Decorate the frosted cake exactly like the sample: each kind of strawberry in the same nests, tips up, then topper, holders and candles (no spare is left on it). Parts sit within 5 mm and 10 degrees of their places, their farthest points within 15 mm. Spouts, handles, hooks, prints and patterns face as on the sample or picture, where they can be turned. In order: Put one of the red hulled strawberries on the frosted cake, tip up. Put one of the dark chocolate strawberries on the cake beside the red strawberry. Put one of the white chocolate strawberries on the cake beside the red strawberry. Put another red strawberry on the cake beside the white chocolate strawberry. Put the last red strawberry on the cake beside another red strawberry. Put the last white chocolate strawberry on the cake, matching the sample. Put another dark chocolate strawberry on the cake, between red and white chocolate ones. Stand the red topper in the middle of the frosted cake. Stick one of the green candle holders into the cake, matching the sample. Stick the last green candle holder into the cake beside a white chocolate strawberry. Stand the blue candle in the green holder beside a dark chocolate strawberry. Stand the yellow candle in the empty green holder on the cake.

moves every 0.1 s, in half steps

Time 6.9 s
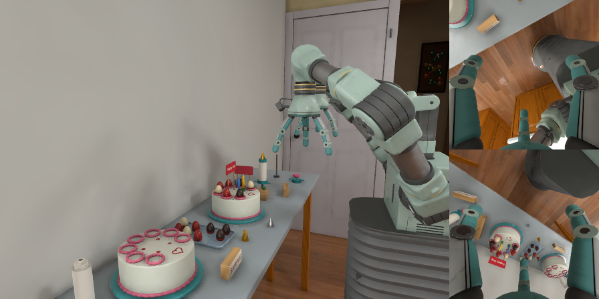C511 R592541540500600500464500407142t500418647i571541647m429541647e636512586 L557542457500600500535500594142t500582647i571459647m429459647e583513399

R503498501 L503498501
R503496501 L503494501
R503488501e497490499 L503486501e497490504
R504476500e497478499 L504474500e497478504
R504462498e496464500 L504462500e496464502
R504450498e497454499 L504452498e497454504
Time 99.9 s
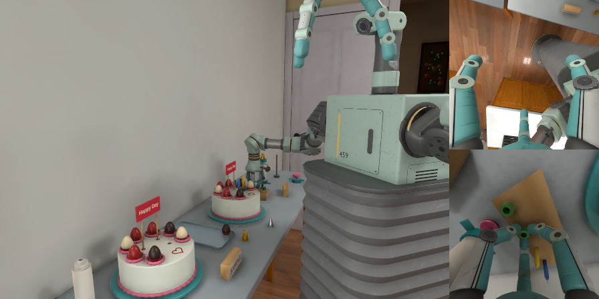C511 R538622617504600509402505479013t500486647i512507646m487508647e599561580 L539490361500600500470500595142t500582647i571459647m429459647e596461332

R504496498t500511495
R504486498
R504472498
R502456499
R502444499
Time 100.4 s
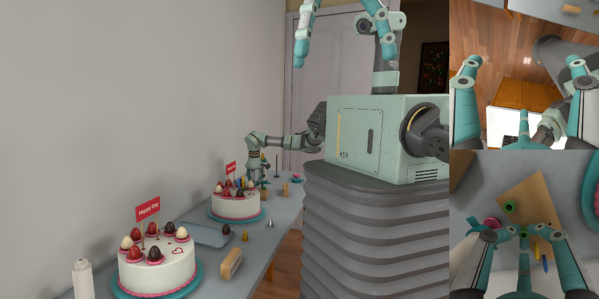C511 R538617617503600509402505479013t500486647i512507646m487508647e600559581 L539490361500600500470500595142t500582647i571459647m429459647e596461332

R501426497
R502410490
R505404469
R506410441
R508424409t500512495i488492493m515490492
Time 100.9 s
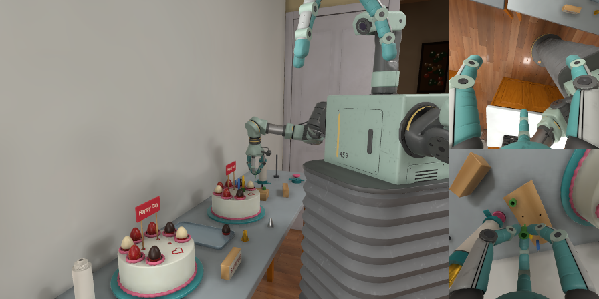C511 R539599611503600509402505479013t500486647i512507646m487508647e603549584 L539489361500600500470500595142t500582647i571459647m429459647e596461332

R508436391t500513494i486491492m517489490
R509448379t500514493i484491491m518488489
R506452377
R498458374497500499500m518489489
R490464373i485490491
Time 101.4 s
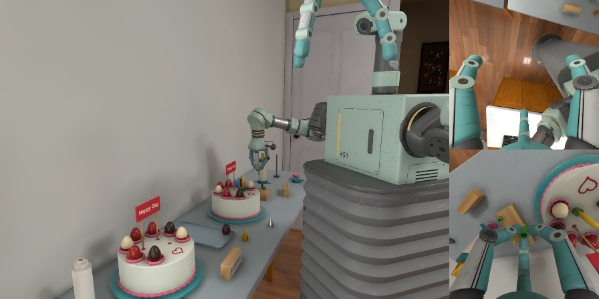C511 R539588585503599510402505479013t500486647i511508646m487507647e606545584 L540489361500600500470500595142t500582647i571459647m429459647e596461332

R481472371
R474480370
R465486372
R459492373
R456496375496500500500
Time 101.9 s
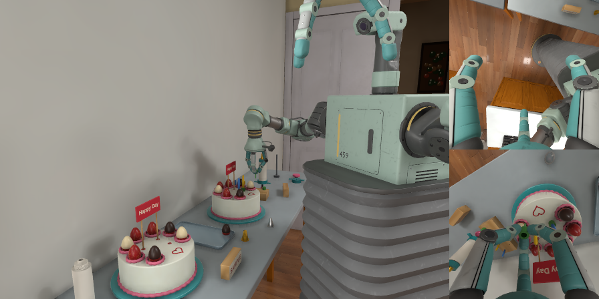C511 R532585557504599509402506479013t500486647i512508646m487507647e591545586 L539490361500600500470500595142t500582647i571459647m429459647e595461332

R454496380
R459494395496498502500i486489490m519491489
R464490413498496501500
R468490427498496501500
R472490436498496501500e419480485
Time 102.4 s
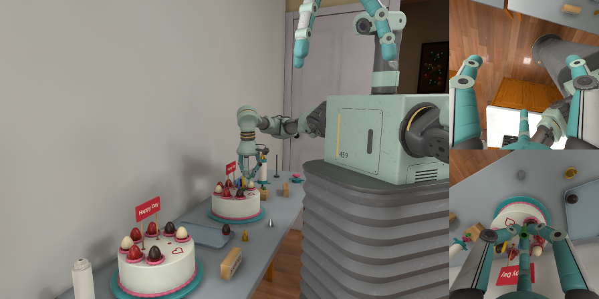C511 R523584536504600509403506477013t500486647i512507646m487508647e566542584 L539490361500600500470500595142t500582647i571459647m429459647e596461332

R478492446498494501500e430496481
R480492454498492501500e442510482
R480492461498490501500t499510495i489494494m513491493e445508478
R480490461498490501500e446508477
R480490461498490501500
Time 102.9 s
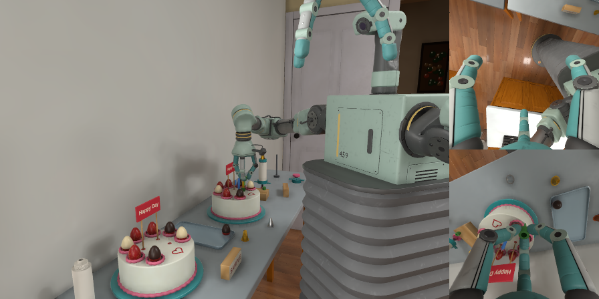C511 R518583526503600508404505471013t500486647i512507646m487508647e553542580 L539490361500600500470500595142t500582647i571459647m429459647e596461332

R479490457498488501500
R477490453498484501500
R475488450500480500500
R472488449500478500500
R466486441500474500500
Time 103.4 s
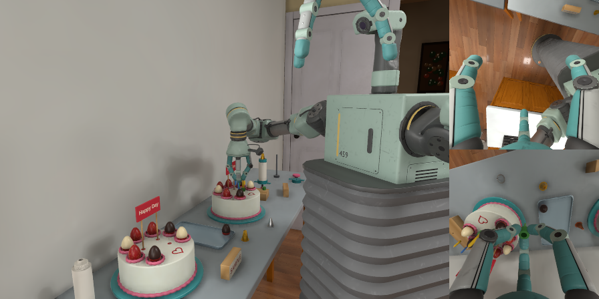C511 R512581516502600508409505459013t500486647i512507646m487508647e540544573 L539490361500600500470500595142t500582647i571459647m429459647e596461332

R455486422498464501500
R444484401498456501500e396490420
R438486388498450501500e394480408
R434490385498448501500e402470406
R437496386498446501500e414468409
